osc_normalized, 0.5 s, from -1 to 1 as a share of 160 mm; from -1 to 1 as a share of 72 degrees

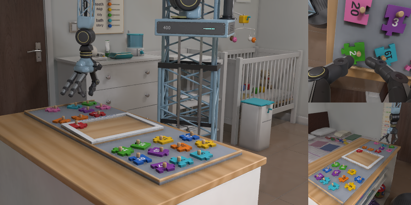R 295 -433 75, 0 0 -100, 93 -37 0, 22, tips 0 -24 176, 30 124 157, 0 22 179, -30 125 157. Base. Camera 1973 451 480, -93 -29 -24, -30 95 1

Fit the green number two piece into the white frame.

[-0.010, -0.001, -0.027, 0.000, -0.004, 0.009, 0.70, 0.000, 0.000, 0.000, 0.000, 0.000, 0.000, 0.000, 0.000, 0.000, 0.000, 0.000, 0.000, 0.000, 0.000, 0.000]
